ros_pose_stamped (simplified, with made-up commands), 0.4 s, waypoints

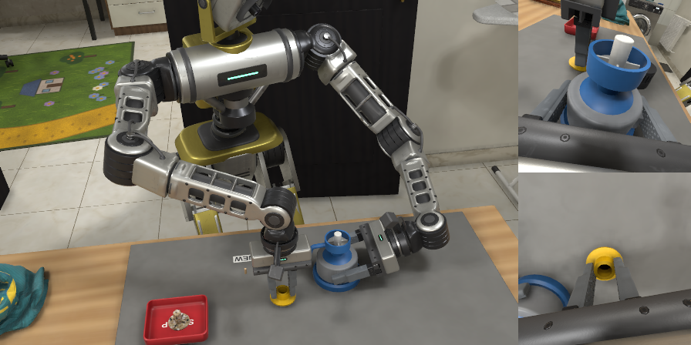R 503 -73 37, 0 0 -100, -22 -98 0, 26. L 483 50 48, -26 -92 -29, -96 27 0, 84. Base. Camera 1223 -329 866, -78 25 -58, 34 94 -6
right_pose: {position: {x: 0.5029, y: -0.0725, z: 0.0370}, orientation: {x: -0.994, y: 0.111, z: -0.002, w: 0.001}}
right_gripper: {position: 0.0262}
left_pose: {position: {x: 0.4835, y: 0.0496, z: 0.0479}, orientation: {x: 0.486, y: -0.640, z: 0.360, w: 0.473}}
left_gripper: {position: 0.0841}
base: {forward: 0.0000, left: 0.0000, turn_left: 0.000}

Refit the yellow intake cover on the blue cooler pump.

right_pose: {position: {x: 0.5028, y: -0.0714, z: 0.0753}, orientation: {x: -0.994, y: 0.109, z: -0.001, w: 0.001}}
right_gripper: {position: 0.0000}
left_pose: {position: {x: 0.4833, y: 0.0497, z: 0.0459}, orientation: {x: 0.487, y: -0.640, z: 0.359, w: 0.473}}
left_gripper: {position: 0.0741}
base: {forward: -0.0001, left: 0.0000, turn_left: 0.000}
